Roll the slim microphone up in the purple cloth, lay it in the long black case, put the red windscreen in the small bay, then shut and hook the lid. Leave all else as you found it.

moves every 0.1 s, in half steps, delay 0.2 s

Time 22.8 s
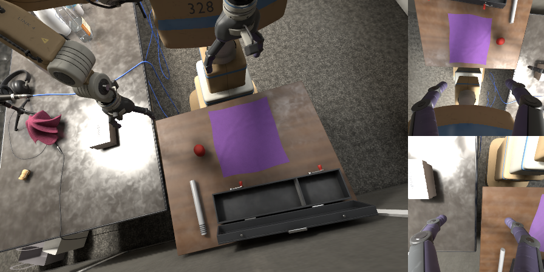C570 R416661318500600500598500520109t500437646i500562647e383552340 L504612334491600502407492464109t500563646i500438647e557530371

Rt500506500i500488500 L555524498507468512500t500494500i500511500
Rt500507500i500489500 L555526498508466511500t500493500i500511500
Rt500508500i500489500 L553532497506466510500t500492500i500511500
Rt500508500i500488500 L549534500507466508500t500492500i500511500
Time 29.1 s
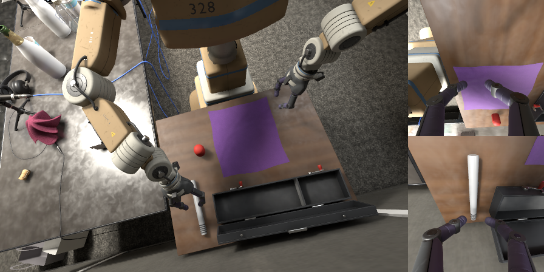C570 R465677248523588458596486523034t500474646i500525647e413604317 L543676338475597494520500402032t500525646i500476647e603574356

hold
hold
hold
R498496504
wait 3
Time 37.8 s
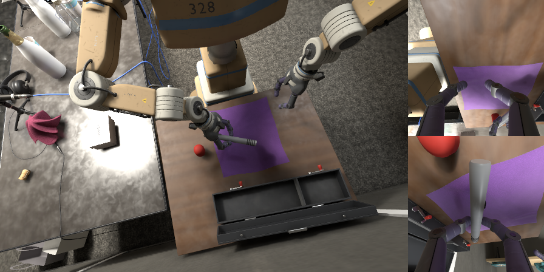C570 R499681307546588491518500598014t500485645i500516646e414609319 L543676338475597494520500402032t500525646i500476647e603574356

R534524563502464501500
R521542539501478498500e526520506
R508530520501490498500
hold
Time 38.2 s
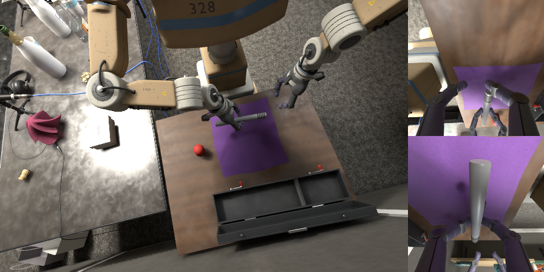C570 R509683325546589507484500599014t500485645i500516646e424611318 L544676338475597494520500402032t500525646i500476647e603574356

hold
R497498501
R497500501
R499516497
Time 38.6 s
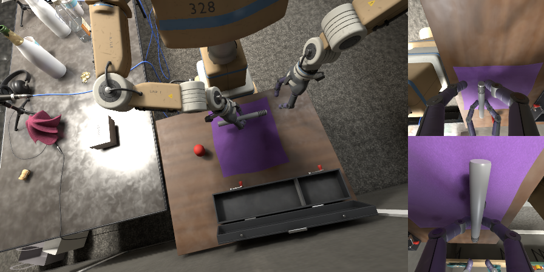C570 R510688327546588510480500598014t500485645i500516646e425613319 L544676338475597494520500402032t500525646i500476647e603574356

R501534494
R500534496
R499524497498500499500t500516493i500476488
R499512502t500506498i500491497
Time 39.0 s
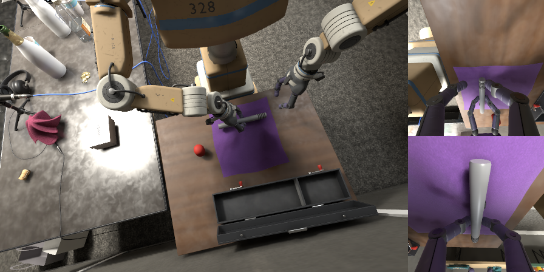C570 R510693326546588510480499598014t500485645i500516646e426615320 L544676338475597494520500402032t500525646i500476647e603574356

R499502502t500499500i500501500
Rt500497500i500503500
Rt500495500i500504500
Rt500493500i500507500
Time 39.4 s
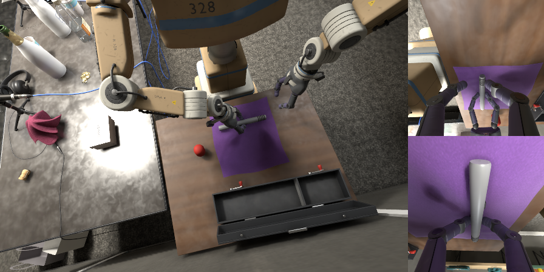C570 R510696326546588509480500598018t500483645i500517646e426617321 L544676338475597494520500402032t500525646i500476647e603574356

hold
hold
hold
hold
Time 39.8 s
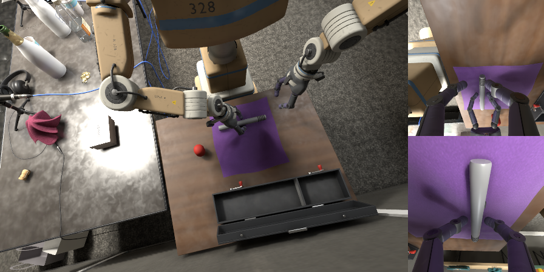C570 R510696326546588509480500598031t500476646i500524646e426617321 L544676338475597494520500402032t500525646i500476647e603574356

hold
R496474503499500502500 L482510505501500498500
R492454507498500504500 L467522508501500494500
R477462515497500514500t500503499i500495499 L460526509501500494500
R461484525497500525500t500499500i500501500 L460524509501500494500
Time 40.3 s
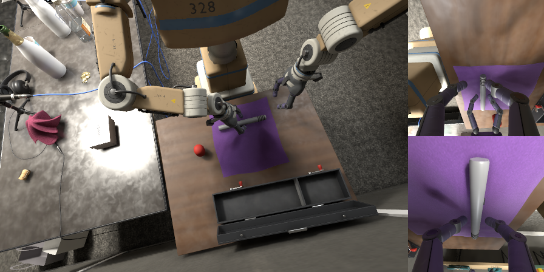C570 R510692326545589509480500598033t500475645i500525646e426616320 L541677338476597495520500402032t500525646i500476647e601575355

R456498530495498529500t500504499i500493498 L461526508501500494500
R454504531492498530500t500499501i500501501 L463526508501500494500
R453506533494500530500e542476496 L462526510501500494500
R457506528495500529500e548468497 L462524510501500494500
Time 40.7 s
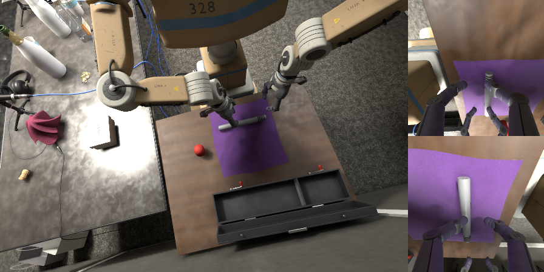C570 R502690331530595506479500598027t500478645i500521645e429611318 L533684340481598496520500402032t500525646i500476647e590580348

R472504517496500518500e534476499 L461524508501500494500
Re513492500 L463524507501498494500
R498498504501500503500 L477514506
hold
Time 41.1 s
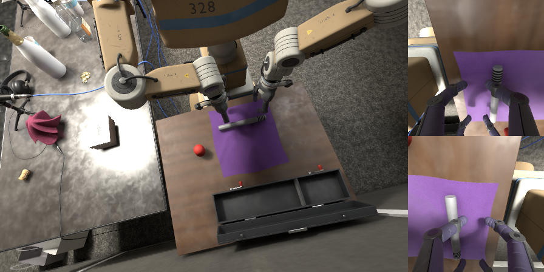C570 R494691336514599502480501598031t500476646i500523647e437606318 L525690341485599497520500402032t500525646i500476647e578585344

hold
hold
R501508503 L500510500500502500500
R501520503498500499500 L503522499
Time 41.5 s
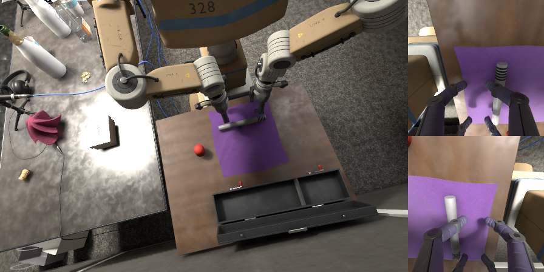C570 R494691336513599503480500598031t500476646i500523647e438605318 L523691342486599497521500402032t500525646i500476647e574587343

R501522503 L503522499
R501516503 L502516501
R499508502 L499508502
hold
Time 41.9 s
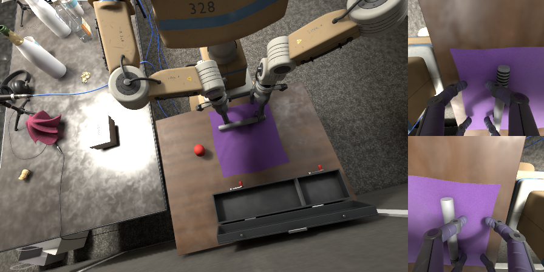C570 R494696336514599502480501598031t500476646i500523647e438608318 L523696341486599497520500402032t500525646i500476647e574590343

Rt500505500i500496500 L499502502t500495500i500505500
hold
Rt500505500 Lt500495500
Rt500505500i500496501 L500502504t500495500i500504500
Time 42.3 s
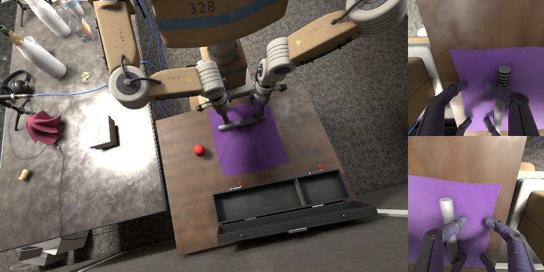C570 R494696336514599502480501598029t500477646i500522646e438608319 L523696341486599497520500402029t500523646i500478646e574590343

Rt500505500i500496501 Lt500495500i500504501
Rt500505500i500496500 Lt500494500i500504501
Rt500506500i500495500 Lt500494500i500505500
R499504502t500506500i500495500 Lt500494500i500505500
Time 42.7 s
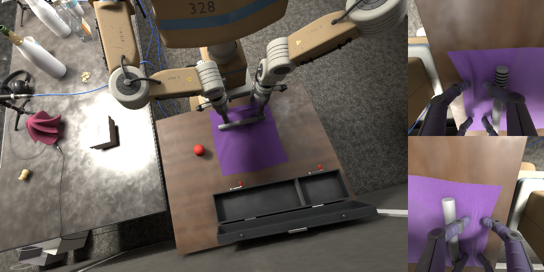C570 R494696336514599502480501598020t500482646i500518647e438608319 L523696341486599497520499402020t500519646i500482647e574590343

Rt500506500i500495500 Lt500494500i500505500
Rt500506500i500495500 Lt500494500i500505500
Rt500506499i500495500 Lt500494499i500505500
Rt500507499i500495500 Lt500494499i500505500
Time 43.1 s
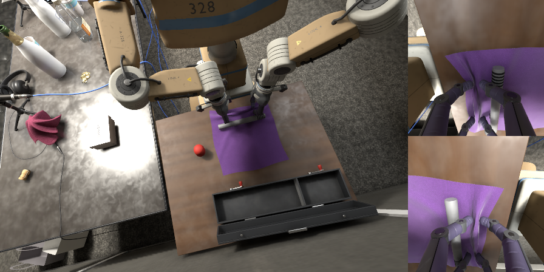C570 R494696335514599501480501598011t500486647i500513647e438608318 L523696341486599496520499402009t500513647i500488647e574590343

Rt500506500i500495500 Lt500494500i500505500
Rt500505500i500495500 Lt500495500i500505500
Rt500505500i500495500 Lt500494500i500505500
Rt500506499i500494499 Lt500497499i500503499
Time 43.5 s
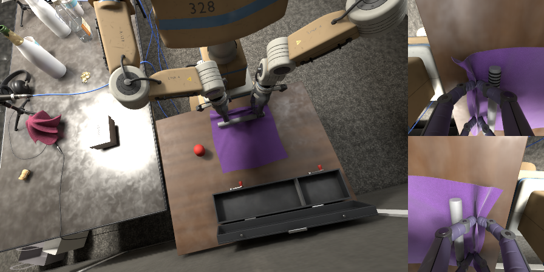C570 R494696335514599502480501598000t500492646i500509647e438608319 L523696341486599497520499402000t500508647i500492647e574590343

Rt500502499i500493499 Lt500493497i500509496
Rt500505498i500494498 Lt500490495i500514494
Rt500508496i500489495
Rt500511495i500488494
R496500507t500510496 L499500511
R495492515 L497490519
R496482522 L496482522
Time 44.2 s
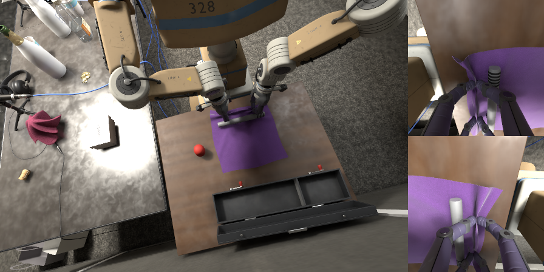C570 R494696335514599502480501598000t500493647i500508647e438608319 L523696341486599497520500402000t500508647i500492647e574590343

R496476522e507474495 L496476522
R496480518t500507497i500490496e508468493 L496480518t500492497i500510496
Rt500506498i500492497e502486496 L497490510t500493498i500508497
R498496504502500501500
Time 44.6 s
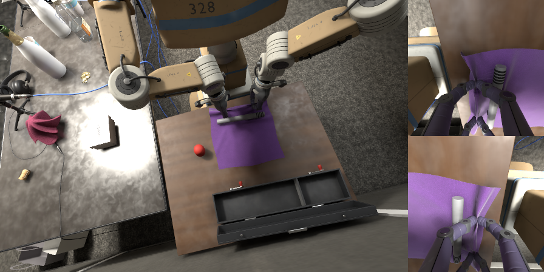C570 R494693339514599502480501598000t500493647i500509647e439606318 L523693345486599497520500402000t500508647i500492647e574588343

hold
hold
hold
hold
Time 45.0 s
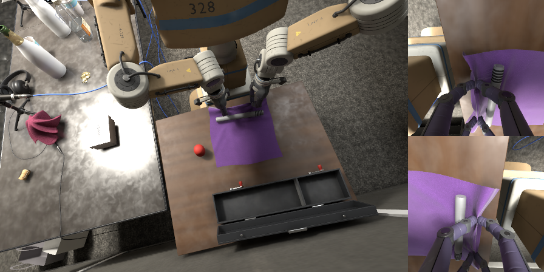C570 R493692340514599503480500598000t500493647i500509648e439604318 L522692346486599497520500402000t500507647i500492648e574588343

L498498504
hold
hold
L499498502
hold
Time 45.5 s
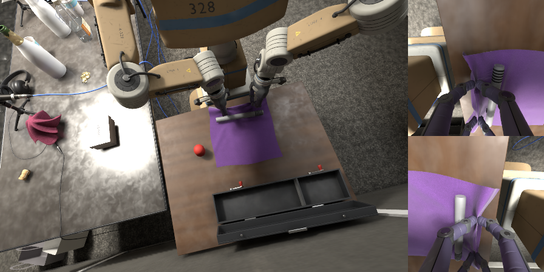C570 R493692340514599503480500598000t500493647i500509648e439604318 L522692346486599497520500402000t500507648i500492648e573588343

R501496498498500499500 L501496498497500501500
R505486480492498494500 L503486481490502502500e504482500
R511478463486494491500 L506478461484506501500
R512478452483492489500 L508478451481506502500
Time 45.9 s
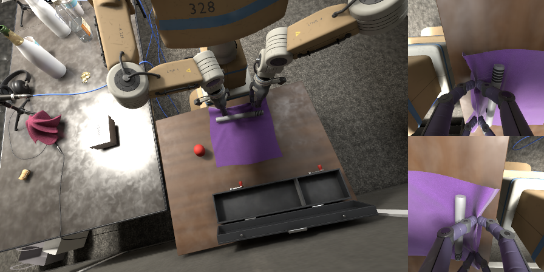C570 R493692340514599502480501598000t500493647i500509648e439604318 L522692346486599497520499402000t500507648i500492648e574588343

R513482451483494489500 L511482450480506504500
R512488448483494489500 L511488450480506504500
R512494448483494489500 L512496448480506504500
R509502449483494489500 L512502448480506504500
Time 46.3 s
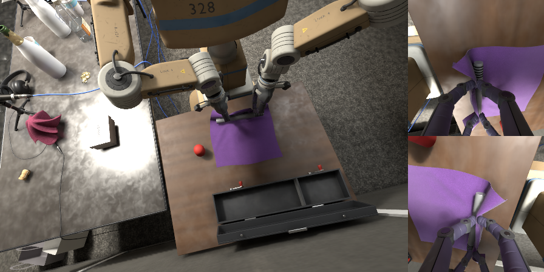C570 R496688329521597492476513596000t500493647i500509648e436601316 L524688335484597484516487402000t500507648i500492648e576583344

R510510452486494489500 L510508452481506502500
R508516453486494489500 L511516454483506503500e530536508
R505520462486494491500 L510520461483506503500e531542509
R503522486490496493500t500507497i500491496 L505522485488504503500e522542509
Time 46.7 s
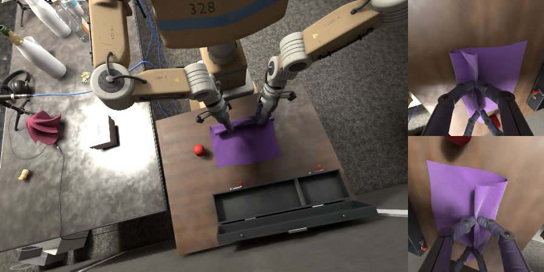C570 R499689317529594482473526593000t500493647i500509648e431602316 L526689323481594472512474404000t500507648i500492648e581585345

R498520508i500490496 L500520509i500509496e518542509
R497510512496500498500t500503498i500494497 L498510513497500501500t500497497i500505497e513526506
Rt500495499i500503499 Lt500504498i500496499e501516503
Rt500491498i500509499 L499508506t500508498i500490499
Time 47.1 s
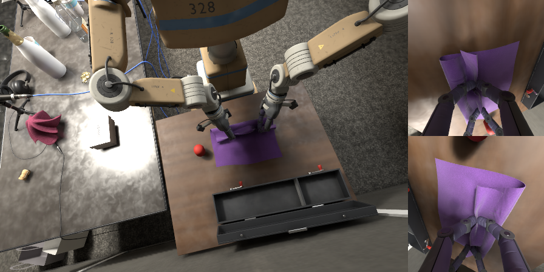C570 R500693312534591476472534590000t500493647i500508647e427606317 L527693318478591465510466406000t500508648i500493648e586593347

Rt500491499i500511500 Lt500507499i500487501
Ri500515502 Lt500505500i500483503
R497504505t500498500i500516503 Lt500502500i500481504
Ri500517504 Li500480504
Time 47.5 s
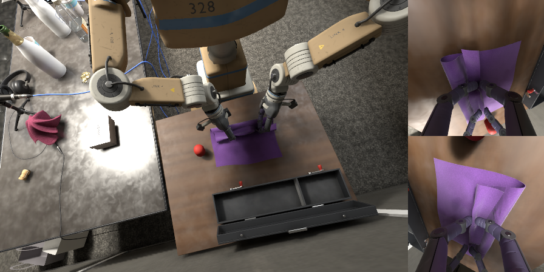C570 R500693313535591476472535589005t500484646i500506643e427606317 L527693319478591465510466406004t500516646i500496643e587595347

R497504505498498499500t500496500i500522504 L501506507498502499500t500504500i500476504
R495492506491496496500t500496500i500523504 L500494509491504500500i500475504
R496480509485492490500i500523504 L501482512483508503500i500475504
R501474516480488486500i500518503 L499476515478512505500i500479504
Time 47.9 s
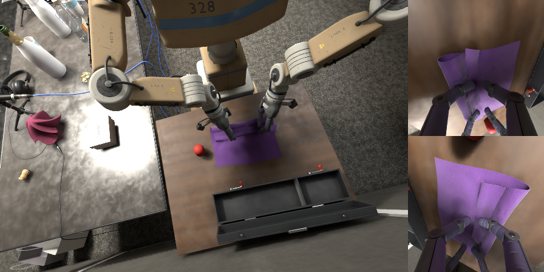C570 R500692313535590476472535589014t500481646i500512644e427606317 L527692319477591464509466407014t500519646i500488644e587594347

R507472521479486483500 L495472520475514506500e540516519
R511472528479484483500i500503500 L490472524472514507500i500493501e550536529
R511474528481486484500i500492499 L490474524474514507500i500508500e554542535
R506484519489492490500i500488499 L495482515484508506500i500514499e536528526
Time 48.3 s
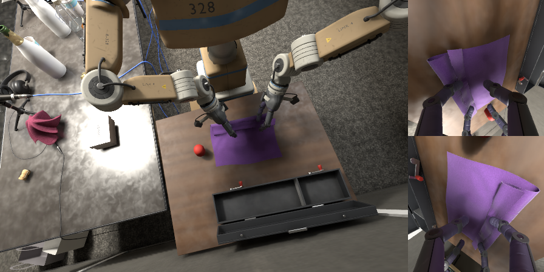C570 R500687315545583468469548582039t500478646i500534648e420606317 L526688321472584454503453412040t500522646i500465648e593595349

Ri500488499 L499492506i500513498
R501496503 Li500508498
Li500504499
hold
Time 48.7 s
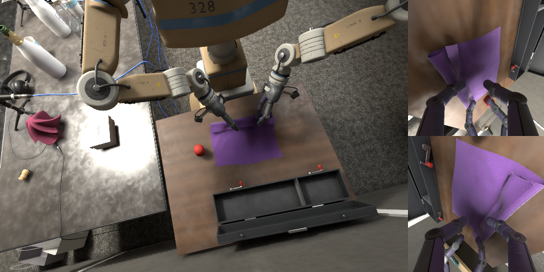C570 R502684319553577464467557575030t500478646i500525647e416608318 L525684324466577446500443418030t500522646i500475648e601601354

R500500504 L498500504500502500500
R497512510498504499500 L497510505500506500500
R495522515498510499500 L496520507498510499500e510524512
R495520515 L498522508e512534517
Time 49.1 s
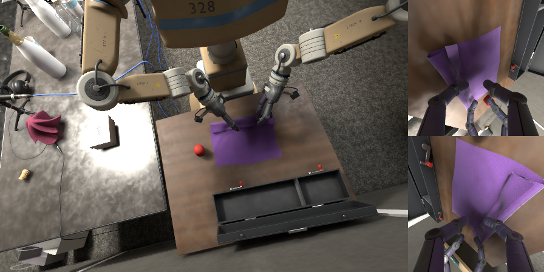C570 R502684319553577465467557575027t500478646i500521647e416608318 L525684324465577446499443418027t500522646i500479646e601601354

R499514506 L499520506e508532515
R503510486496500498500e503500499 L502512487496500500500e504520511
R505508471491500496500e497500501 L503508470491500500500
R506502470479500492500i500505501e484522510 L505502467479500501500i500496501
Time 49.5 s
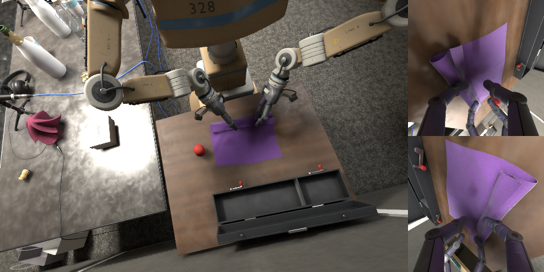C570 R501688321552576462471558576024t500478646i500519646e417613320 L525689325463577447496442419025t500522646i500480646e603607357

R504500473469500487500i500506501e483544521 L504500473466502501500i500493502e516562539
R503500475462500486500i500508502e497554525 L507502477459500502500i500492502e515584552
R501500470462500486500i500511502e509554527 L510502474461498503500i500490503e501578547
R501502462466500488500i500512503e509550527 L512502466464498500500i500489503e492566539
